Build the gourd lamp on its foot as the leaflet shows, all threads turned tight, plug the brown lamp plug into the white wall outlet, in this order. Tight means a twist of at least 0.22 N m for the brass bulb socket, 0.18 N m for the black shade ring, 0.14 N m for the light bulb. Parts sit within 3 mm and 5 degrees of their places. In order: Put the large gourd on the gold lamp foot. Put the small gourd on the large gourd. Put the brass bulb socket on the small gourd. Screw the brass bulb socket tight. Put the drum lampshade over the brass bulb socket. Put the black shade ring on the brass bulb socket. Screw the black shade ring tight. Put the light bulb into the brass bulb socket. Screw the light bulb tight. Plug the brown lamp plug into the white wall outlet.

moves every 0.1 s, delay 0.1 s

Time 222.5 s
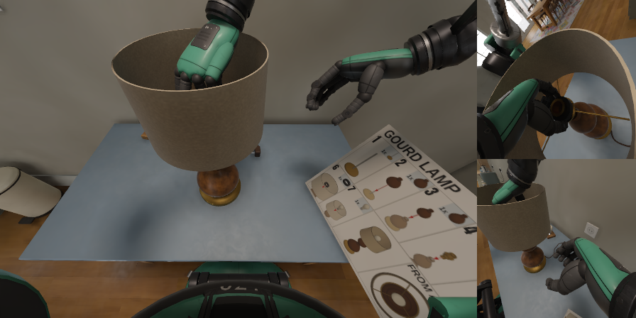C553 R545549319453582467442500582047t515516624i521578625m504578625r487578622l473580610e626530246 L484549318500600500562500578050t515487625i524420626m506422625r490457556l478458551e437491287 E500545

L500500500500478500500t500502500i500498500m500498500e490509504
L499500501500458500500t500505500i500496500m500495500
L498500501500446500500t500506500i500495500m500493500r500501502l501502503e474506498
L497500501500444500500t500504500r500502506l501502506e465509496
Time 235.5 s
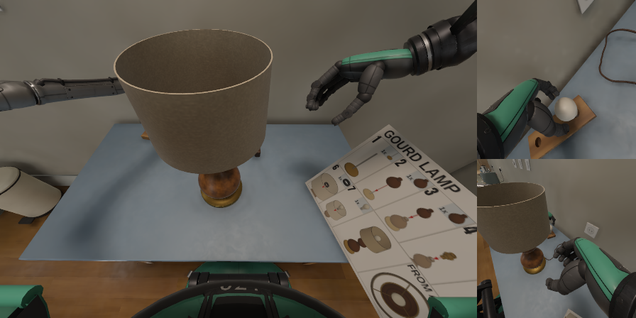C553 R545549319453582467442500582047t515516624i521578625m504578625r487578622l473580610e626530246 L440608379500600499466500406063t515493625i524414626m507416625r490460566l479461560e400529285 E500545

L501516500i500504500m500505500
L501510500t500496500i500505500m500505500
L500505500t500496500i500505500m500505500
Lt500501500i500505500m500502500
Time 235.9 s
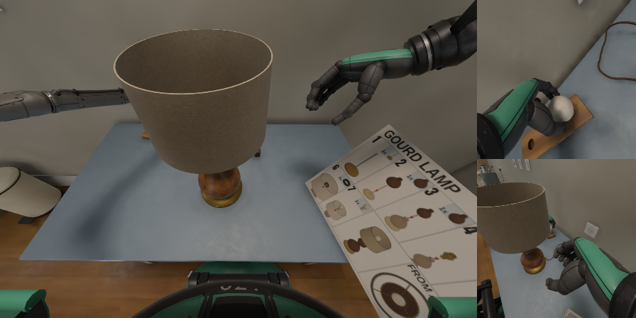C553 R545549319453582467442500582047t515516624i521578625m504578625r487578622l473580610e626530246 L441615379500600500466500406054t515490625i524419626m507421625r490460566l479461560e402532286 E500545

Lt500497500i500501500
Lt501491499i500503499m500503499r500500498l500500498
Lt501484498i499505499m500506498r500500497
Li499506499r500500497l501500497
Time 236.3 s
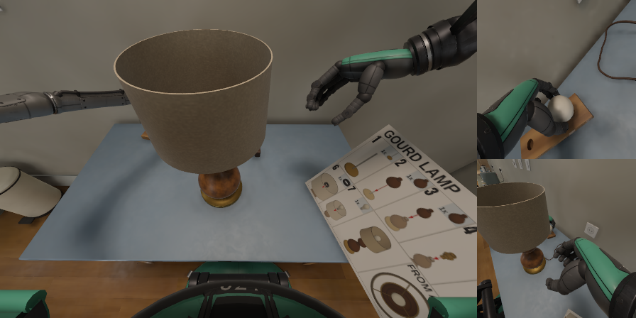C553 R545549319453582467442500582047t515516624i521578625m504578625r487578622l473580610e626530246 L441615380500600500466500406052t515489625i524421626m507423625r490460566l479461559e402532286 E500545

Lt501485498i499509499m500508498r500500497
Lr500500497l501500498
Lr500500497l500500498
Lr500500497l500500498
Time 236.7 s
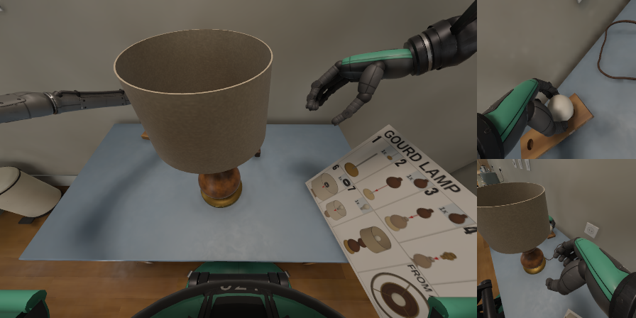C553 R545549319453582467442500582047t515516624i521578625m504578625r487578622l473580610e626530246 L441615379500600500466500406049t515487624i524421625m507424625r490460562l479461556e402532286 E500545

hold
Lr500499497l500499498
hold
hold
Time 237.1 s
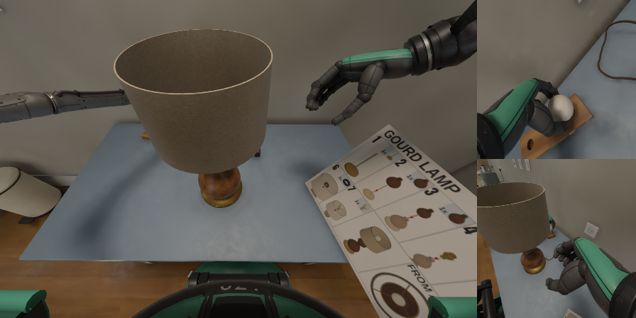C553 R545549319453582467442500582047t515516624i521578625m504578625r487578622l473580610e626530246 L441615380500600500466500406049t515487624i524422625m507424625r490460558l479460553e402532286 E500545

L500497500r499499498l500499498
L501494500e501493501
L501487500
L502481500500499501500t500485498r500498499l500499500
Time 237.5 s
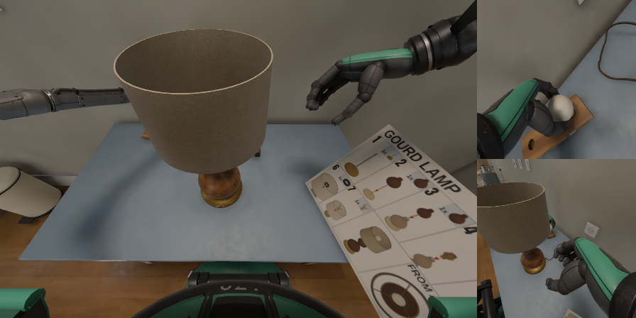C553 R545549319453582467442500582047t515516624i521578625m504578625r487578622l473580610e626530246 L441614380500600500466500406049t515487624i524422625m507424625r490459556l478459551e402531286 E500545

L504471501500497500500
L506463502500495500500
L509456503500494500500
L511451504500492500500e505474500
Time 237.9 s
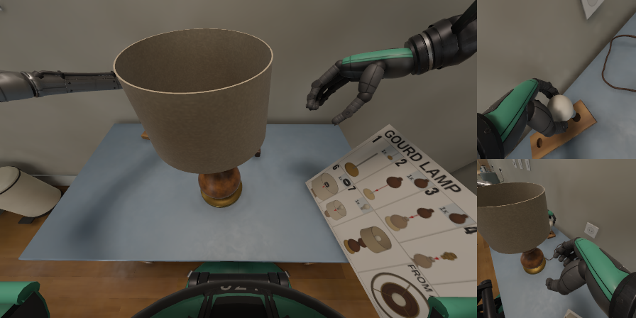C553 R545549319453582467442500582047t515516624i521578625m504578625r487578622l473580610e626530246 L443601380500600501471501404049t515487624i524422625m507424625r490457556l478458551e401525285 E500545

L513448504499491500500e508472500
L514447503499491500500e508473499
L514448502500491500500e509474498
L514448501500491501500
